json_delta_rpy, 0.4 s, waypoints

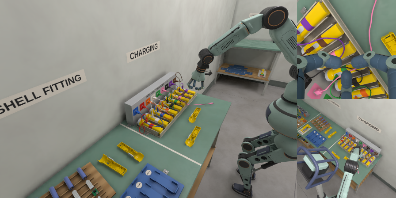R 529 193 142, 23 -11 -97, -39 90 -19, 18, tips 0 -17 132, 15 8 133, -15 9 133. Base. Camera 192 1162 679, 52 -67 -53, -81 -59 -4

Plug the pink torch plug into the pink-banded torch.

{"arm": {"position": {"x": -40.3, "y": -29.6, "z": -10.0}, "rotation": {"roll": -2.1, "pitch": 3.8, "yaw": -30.8}, "thumb": {"thumb_x": 0.0, "thumb_y": 0.1, "thumb_z": 0.0}, "index": {"index_x": 0.1, "index_y": 0.0, "index_z": -0.2}, "middle": {"middle_x": -0.8, "middle_y": -0.1, "middle_z": 0.5}}, "base": {"forward": 0.0, "left": -0.3, "turn_left": 0.0}}
